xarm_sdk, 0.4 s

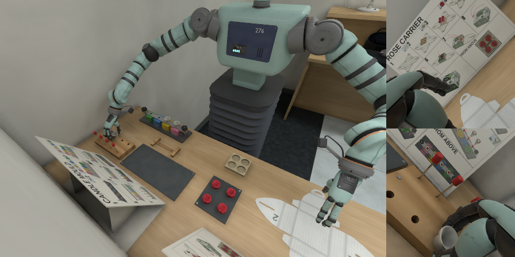R 510 -484 839, 0 0 -100, 100 -3 0, 30, tips 13 18 105, 21 61 105, 5 61 105. L 450 400 982, 0 0 -100, -100 0 0, 81, tips 13 10 103, 18 -89 104, 3 -89 105. Base. Camera 813 236 1467, -60 -43 -67, -56 83 -3
right.set_servo_cartesian([509.9, -483.7, 839.1, -180.0, 0.1, 88.2])
right.set_gripper_position(316)
right.move_thumb(12.5, 18.3, 104.9)
right.move_index(20.6, 60.7, 105.4)
right.move_middle(5.1, 60.9, 105.2)
left.set_servo_cartesian([449.7, 399.9, 981.9, 179.9, 0.0, -90.0])
left.set_gripper_position(850)
left.move_thumb(12.7, 10.3, 103.3)
left.move_index(17.8, -89.0, 104.3)
left.move_middle(3.4, -89.5, 105.3)
base.move(0.0, 0.0, 0.0)

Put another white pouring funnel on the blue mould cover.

right.set_servo_cartesian([510.1, -483.7, 839.1, -180.0, 0.1, 88.3])
right.set_gripper_position(70)
right.move_thumb(13.5, 34.7, 102.0)
right.move_index(19.2, 49.0, 104.1)
right.move_middle(5.1, 50.2, 103.7)
left.set_servo_cartesian([449.7, 399.8, 982.0, 179.8, 0.0, -90.0])
